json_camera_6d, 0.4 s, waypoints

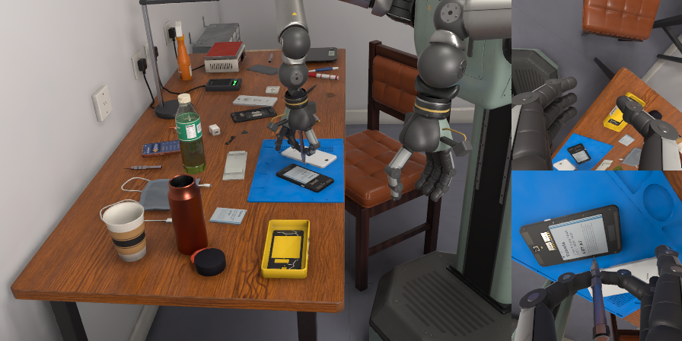R 129 -49 1503, 15 83 53, -61 -35 71, 5, tips 0 -13 129, 23 81 144, 0 10 131, -23 81 144. L 289 35 1012, -8 90 42, -91 10 -40, 52, tips 0 36 145, 23 -34 146, 0 -34 146, -23 -34 146. Base. Camera 770, -8 -87 -49
{"right": {"position": [0.129, -0.049, 1.503], "rotation": [-0.777, 0.434, -0.456, -0.611, -0.346, 0.712], "gripper": 0.005, "thumb": [0.000, -0.013, 0.129], "index": [0.023, 0.081, 0.144], "middle": [0.000, 0.010, 0.131], "ring": [-0.023, 0.081, 0.144]}, "left": {"position": [0.289, 0.035, 1.012], "rotation": [0.405, 0.419, -0.813, -0.911, 0.103, -0.400], "gripper": 0.052, "thumb": [0.000, 0.036, 0.145], "index": [0.023, -0.034, 0.146], "middle": [0.000, -0.034, 0.146], "ring": [-0.023, -0.034, 0.146]}, "base": [0.000, 0.000, 0.000]}

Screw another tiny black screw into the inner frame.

{"right": {"position": [0.133, -0.049, 1.505], "rotation": [-0.940, -0.004, 0.340, 0.298, -0.493, 0.817], "gripper": 0.000, "thumb": [0.000, 0.009, 0.112], "index": [0.023, 0.082, 0.144], "middle": [0.000, -0.024, 0.098], "ring": [-0.023, 0.082, 0.144]}, "left": {"position": [0.289, 0.034, 1.012], "rotation": [0.405, 0.419, -0.813, -0.911, 0.103, -0.400], "gripper": 0.052, "thumb": [0.000, 0.036, 0.145], "index": [0.023, -0.034, 0.146], "middle": [0.000, -0.034, 0.147], "ring": [-0.023, -0.034, 0.147]}, "base": [0.000, 0.000, 0.000]}
